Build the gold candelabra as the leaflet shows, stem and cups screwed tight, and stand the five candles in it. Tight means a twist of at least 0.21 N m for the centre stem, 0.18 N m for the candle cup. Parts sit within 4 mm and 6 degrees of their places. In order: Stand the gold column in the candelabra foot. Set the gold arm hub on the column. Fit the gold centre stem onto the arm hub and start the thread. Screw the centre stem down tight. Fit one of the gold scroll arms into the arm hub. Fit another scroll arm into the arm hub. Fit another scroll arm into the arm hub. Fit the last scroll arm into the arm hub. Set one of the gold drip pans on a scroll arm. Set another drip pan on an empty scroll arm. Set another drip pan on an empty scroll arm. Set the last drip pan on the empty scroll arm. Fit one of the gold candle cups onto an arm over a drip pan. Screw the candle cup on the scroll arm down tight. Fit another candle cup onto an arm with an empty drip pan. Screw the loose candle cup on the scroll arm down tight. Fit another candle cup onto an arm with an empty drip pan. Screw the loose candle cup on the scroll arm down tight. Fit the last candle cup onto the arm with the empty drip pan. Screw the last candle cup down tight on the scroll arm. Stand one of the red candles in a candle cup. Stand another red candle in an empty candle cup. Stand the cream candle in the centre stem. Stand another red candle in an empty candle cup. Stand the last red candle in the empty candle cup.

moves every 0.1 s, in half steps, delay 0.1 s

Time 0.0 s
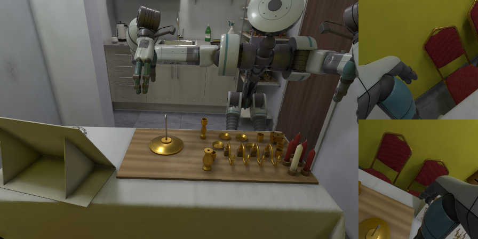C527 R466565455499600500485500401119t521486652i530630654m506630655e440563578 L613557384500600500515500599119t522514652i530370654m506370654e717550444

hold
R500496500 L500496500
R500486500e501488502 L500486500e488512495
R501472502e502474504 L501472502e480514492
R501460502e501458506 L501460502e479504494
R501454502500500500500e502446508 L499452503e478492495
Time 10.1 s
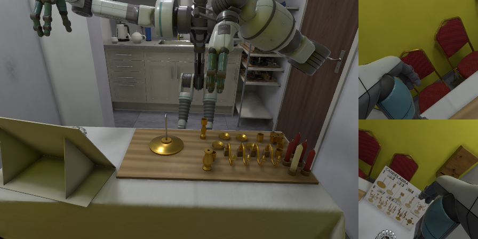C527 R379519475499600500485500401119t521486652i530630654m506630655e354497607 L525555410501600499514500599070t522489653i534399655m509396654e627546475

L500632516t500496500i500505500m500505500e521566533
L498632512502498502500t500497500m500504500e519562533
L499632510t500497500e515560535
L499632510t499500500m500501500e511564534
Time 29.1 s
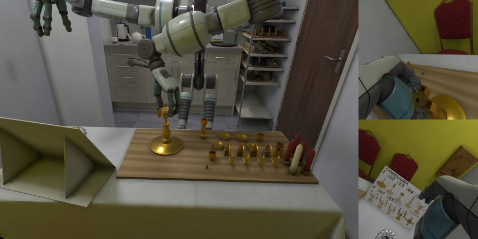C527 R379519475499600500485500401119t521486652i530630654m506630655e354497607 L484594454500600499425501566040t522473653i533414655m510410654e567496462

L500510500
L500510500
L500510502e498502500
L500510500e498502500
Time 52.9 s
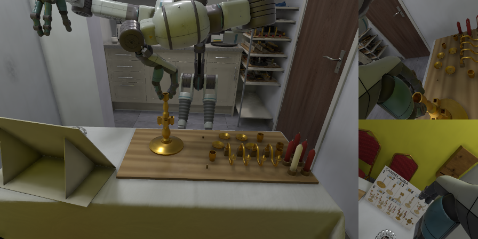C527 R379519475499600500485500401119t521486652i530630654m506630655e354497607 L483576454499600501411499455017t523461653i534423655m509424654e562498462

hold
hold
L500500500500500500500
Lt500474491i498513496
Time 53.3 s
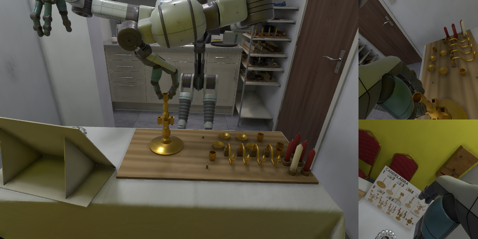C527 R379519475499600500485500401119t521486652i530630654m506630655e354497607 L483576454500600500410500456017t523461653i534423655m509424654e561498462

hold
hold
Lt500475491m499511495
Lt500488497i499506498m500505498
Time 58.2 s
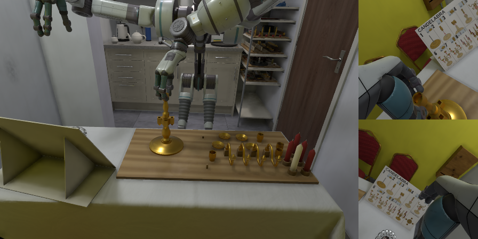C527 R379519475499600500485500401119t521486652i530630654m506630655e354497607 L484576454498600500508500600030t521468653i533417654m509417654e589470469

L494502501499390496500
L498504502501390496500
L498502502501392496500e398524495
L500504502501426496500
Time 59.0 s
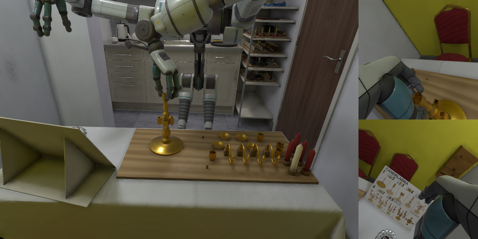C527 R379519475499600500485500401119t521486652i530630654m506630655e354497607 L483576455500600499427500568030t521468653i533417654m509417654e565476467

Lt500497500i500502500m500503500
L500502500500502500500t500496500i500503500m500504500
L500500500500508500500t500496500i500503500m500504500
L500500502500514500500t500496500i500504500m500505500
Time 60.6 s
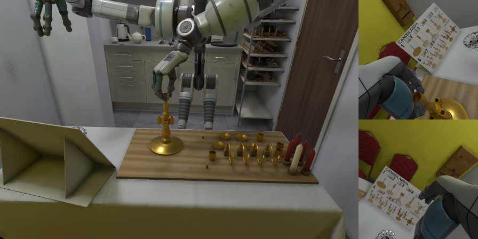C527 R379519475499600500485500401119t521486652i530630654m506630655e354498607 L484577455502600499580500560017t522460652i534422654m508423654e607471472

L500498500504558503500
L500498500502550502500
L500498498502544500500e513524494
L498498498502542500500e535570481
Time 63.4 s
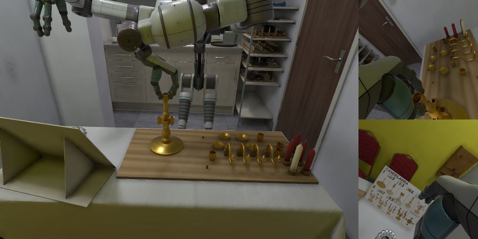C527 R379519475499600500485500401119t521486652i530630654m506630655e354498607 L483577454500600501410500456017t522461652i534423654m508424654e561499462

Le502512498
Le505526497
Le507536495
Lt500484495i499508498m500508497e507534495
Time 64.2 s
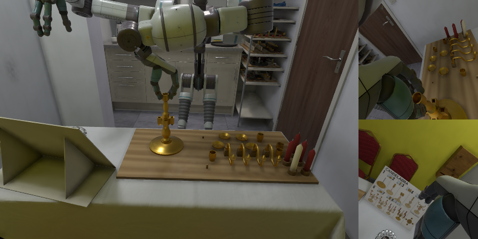C527 R379519475499600500485500401119t521486652i530630654m506630655e354498607 L483577454500600500411500454020t522463653i534421654m508423654e563506461

L500500498500456500500t500500499i500499500m500499500
L500502498500430500500t500503500i500497500m500497500e525512498
L503502496500406500500i500497500m500497500
L503500496500392500500e561516495
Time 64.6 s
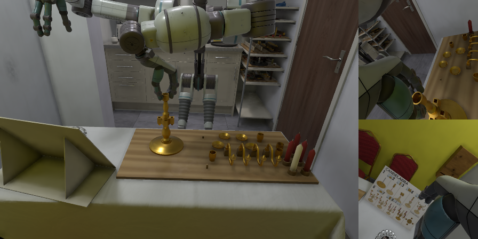C527 R379519475499600500485500401119t521486652i530630654m506630655e354497607 L482576454500600499439500421026t521465653i534418654m508420654e567508460

L505502497500386502500i500499500m500498500e585514496
L505498497500386502500t500501500m500498500
L504498499499386504500e613504504
L504502501501384504500m501499500e618500509
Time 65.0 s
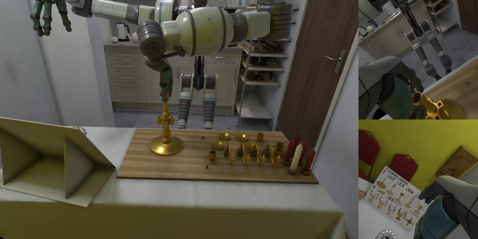C527 R379519475499600500485500401119t521486652i530630654m506630655e354498607 L483577454502600499512499401028t521466653i534417654m508417654e585511460

L504500499499384504500e627486518
L504498501499386504500e620476523
L504496501499392506500t500501501i500500501e609460528
L504500503499400506500
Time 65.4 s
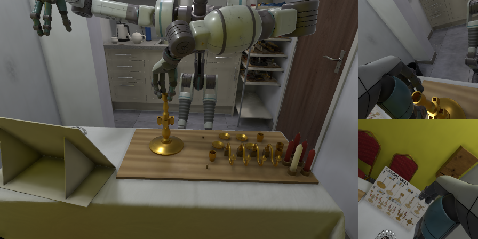C527 R379519475500600500485500401119t521486652i530630654m506630655e354498607 L484577454502600500584498446030t521467653i534417655m509417654e606505464

L502498502499412506500e569436528
L502498502499426504500
Re500500500 L502498502499434504500e521414523
L500500502497438504500
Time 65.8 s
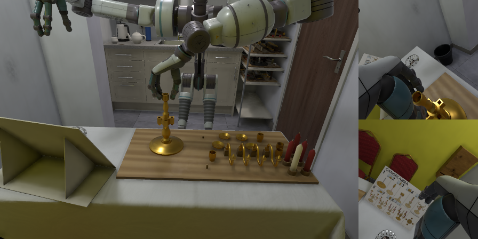C527 R379519475499600500485500401119t521486652i530630654m506630655e354497607 L484577454501600500599499489030t521467654i534417655m509417654e615491469

L500500502498444502500
L501498504498450502500e485422520
L501500504498452500500e495466509
L502500502498452500500
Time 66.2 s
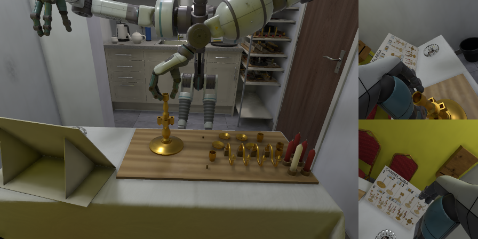C527 R379519475499600500485500401119t521486652i530630654m506630655e354498607 L484577455501600500595499530030t521467654i534417655m509417654e613477472

L500496500498448502500
L502502502498444500500
L498502502498440500500
L496500501498434500500e474516486
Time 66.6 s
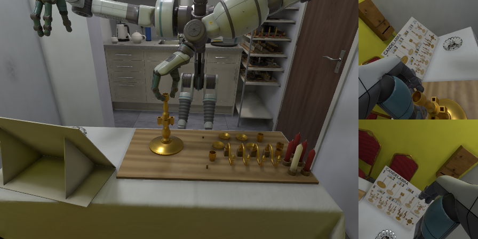C527 R379519475499600500485500401119t521486652i530630654m506630655e354497607 L484577455500600500580499560030t521467654i534417655m509417654e612478471

L498500502498420500500e452510483
L498500502498404500500e422498481
L496500501498394498500e396492479
L496500501498388498500e375490482
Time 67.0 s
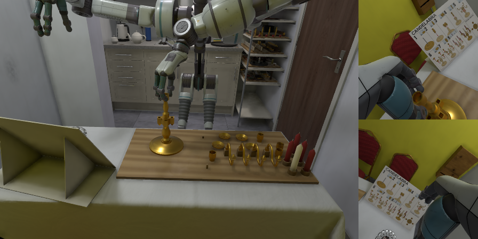C527 R379519475499600500485500401119t521486652i530630654m506630655e354497607 L484577455499600501529499596030t521467654i534417655m509417654e599479468

L496500501499386496500
L496500501497386495500e372508488
L496500499499386496500e382516491
L496500499499390496500
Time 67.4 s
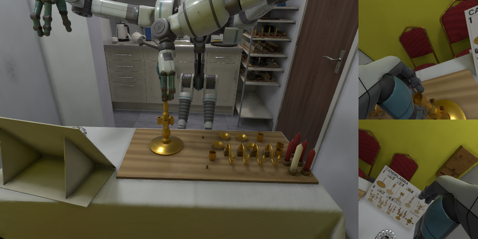C527 R379519475499600500485500401119t521486652i530630654m506630655e354497607 L483577455498600500453499588030t521467654i534417655m509417654e577481465

L498500502501426494500
L499504504501468494500
hold
hold
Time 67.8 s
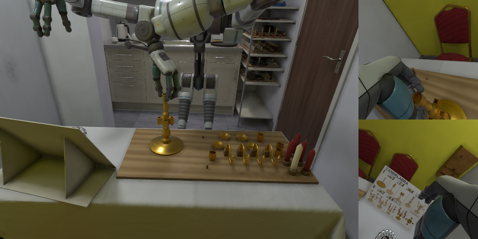C527 R379519475499600500485500401119t521486652i530630654m506630655e354497607 L483577455500600499426500568030t521467654i534417655m509417654e568484464

hold
L500500500500502500500t500496500i500505500m500503501
L500502498500504500500t500494500i500507500m500504501e502492502
L500500500500510500500t500494500i500507500m500505500
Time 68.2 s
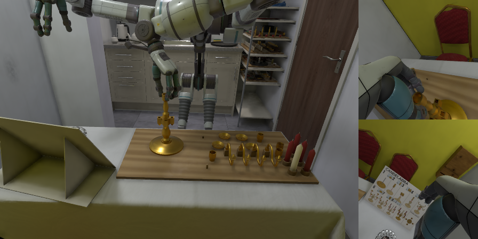C527 R379519475499600500485500401119t521486652i530630654m506630655e354498607 L483577455500600499427501569024t521464654i534421655m509419655e568484464

L500500500500520500500t500497499i500501499m500506499
L500498502500544500500t500500499m500506499
L502500502500568500500t501493498i499507498m500503499e552482504
L502500502502590500500t502482495i498512497m499506497
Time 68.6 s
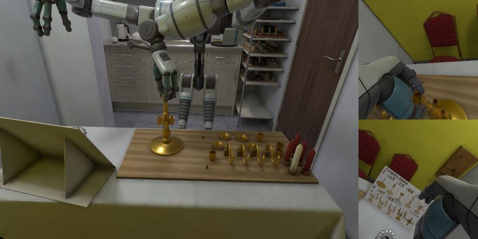C527 R379519475499600500486500401119t521486652i530630654m506630655e354498607 L483577455501600499456501590019t522462653i534422655m509424655e574481465

L502498500502604500500t503473491i497517495m499510495e602480509
L504500501502612502500t503472491i497517495m499512495
L504498501500614502500e627496516
L504500501502610502500
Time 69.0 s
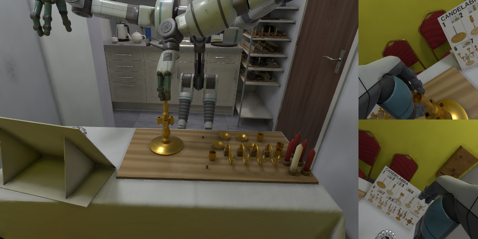C527 R379519475500600500485500401119t521486652i530630654m506630655e354498607 L483577455502600499530500595016t522460653i534423655m508424655e594479467

L504500501502606502500t502473490m500512494e606508521
L502500498502592502500i497517494
L502500498502580502500e552486520
L502500498504570501500e523464520
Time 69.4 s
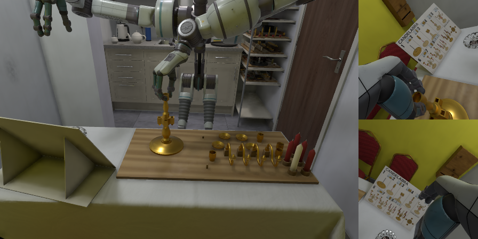C527 R379519475499600500485500401119t521486652i530630654m506630655e354498607 L484577454501600498576500565016t521460653i535423655m509423654e610479470

L502500498504564501500
L502500498504556501500
L502500498502550502500
L500500498502548502500e524552489
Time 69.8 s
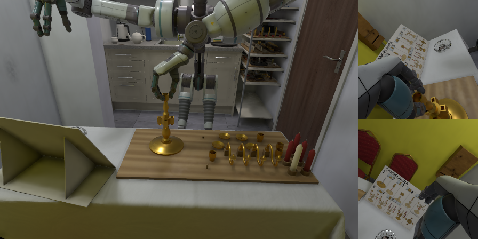C527 R379519475499600500485500401119t521486652i530630654m506630655e354498607 L484577454500600498596500529016t521460653i535423655m509423654e612475472

L500500498502548500500e535596481
Re500502502 L500500498502554498500e534632477
L500500498502560498500
L500500498502564498500
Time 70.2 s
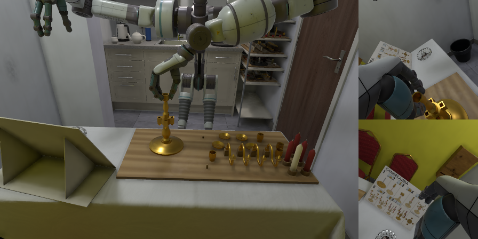C527 R379519475499600500485500401119t521486652i530630654m506630655e354498607 L484577454500600499600500492016t521460653i535423655m509423654e617496468

L500500498502570498500
L498502498500580498500
L498502498500592498500e431556476
L498502498501602496500
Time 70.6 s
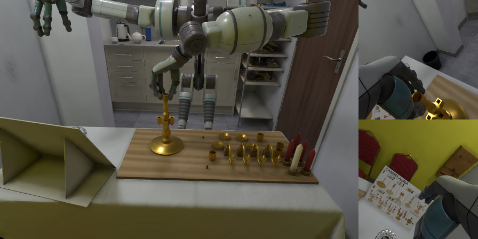C527 R379519475499600500485500401119t521486652i530630654m506630655e354497607 L484577454499600499581500441016t521460653i535423655m509423654e610511464

L498502500501608496500e389524474
L496502499501612496500
L496500499499614496500e373492484
L498502500497614493500e372474490
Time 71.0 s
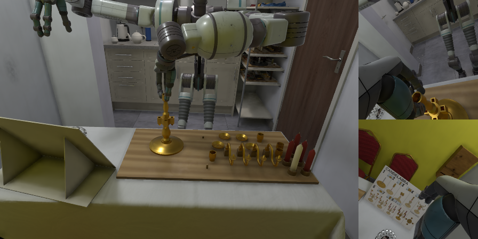C527 R379519475499600500485500401119t521486652i530630654m506630655e354497607 L483577454498600501518501402016t520460653i535423655m509423654e589516460

L498500502497614493500e385464497
L498500502497614495500e397468501
L498500502497614495500e410444507
L498500502495614495500e422428511
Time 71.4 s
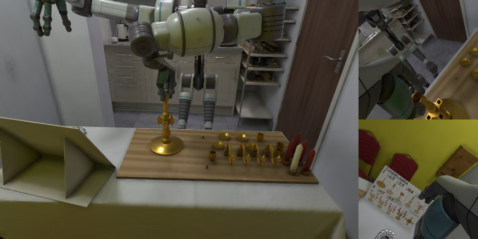C527 R379519475499600500485500401119t521486652i530630654m506630655e354497607 L483577454499600501435500424016t520460653i535423655m509423654e569508460

L500500502495606495500e439424513
L500500500496570497500
L500500500496530497500e487472506
hold
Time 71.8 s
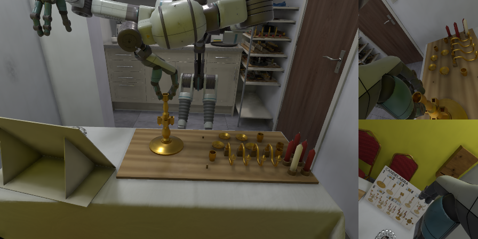C527 R379519475499600500485500401119t521486652i530630654m506630655e354497607 L482577454500600501410500456016t521460653i535423655m509423654e561499462

hold
hold
Lt504474490e504508499
Le509526495
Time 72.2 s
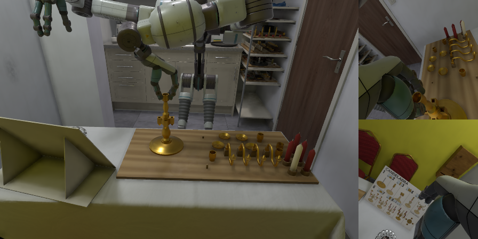C527 R379519475499600500485500401119t521486652i530630654m506630655e354498607 L482577454501600500410500456016t521460653i535423655m509423654e561499462

Le509534495
Lt504475492e509538495
Lt502488497i498508498m500506498
Lt500499500i500499500m500499500
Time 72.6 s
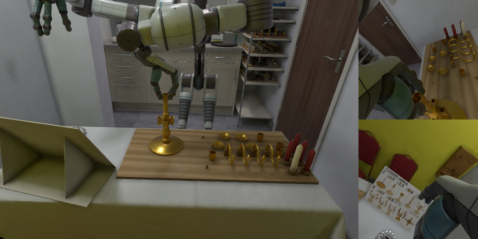C527 R379519475499600500485500401119t521486652i530630654m506630655e354497607 L483577454500600500410500456017t521461653i535423655m509423654e562505461

L500500500500496500500t500500499
L500500500500492500500t500500499i500499500
L500500498500472500500t500501500m500499500
L500500498500446502500i500499500m500498500
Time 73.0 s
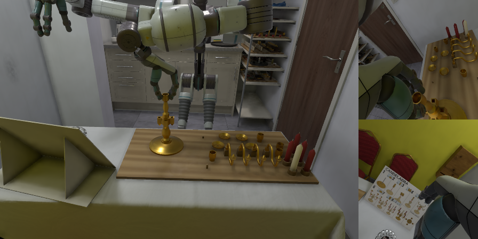C527 R379519475499600500485500401119t521486652i530630654m506630655e354497607 L482577454501600499414500449021t520463653i535421655m509421654e563506461

L502502498500418502500t501505500i499495499m500494499e535520495
L502502498500398502500t501505500i499494499m500494500
L503500496500388502500t501505500i499496499m500497500e572516494
L505500497502386502500t500501500i499499500e589514497
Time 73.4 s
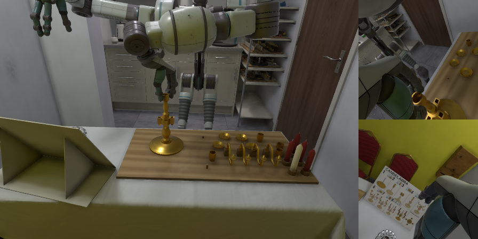C527 R379519475499600500485500401119t521486652i530630654m506630655e354498607 L483577454501600498462499407032t521468653i534416654m509415654e572510460

L505498497502386502500i499501500m500501500e601508500
L504498499501384504500e616502507
L504500501501384504500
L504498501499386504500e626484520
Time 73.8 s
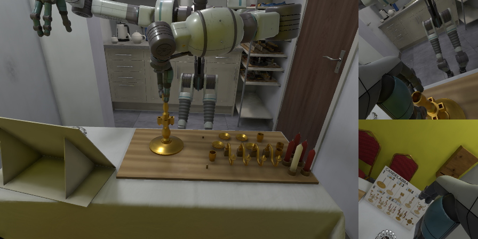C527 R379519475500600500485500401119t521486652i530630654m506630655e354498607 L483577453502600499540498408031t521468653i533416654m509416654e593510461

L504500501499390506500e618470525
L504498501499394506500
L502498502499404506500e581446528
L501496504499418506500
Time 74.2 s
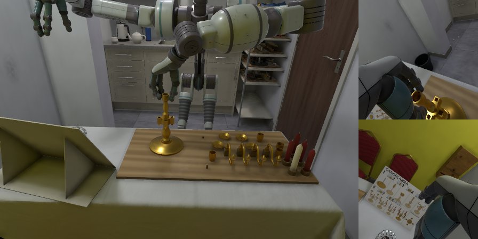C527 R379519475499600500485500401119t521486652i530630654m506630655e354498607 L484577454502600500591498458031t521468653i533416654m509416654e611502466

L500498502499430506500e533418523
L502500502499436504500
L502498502498440502500
L501496504498446502500e487408522
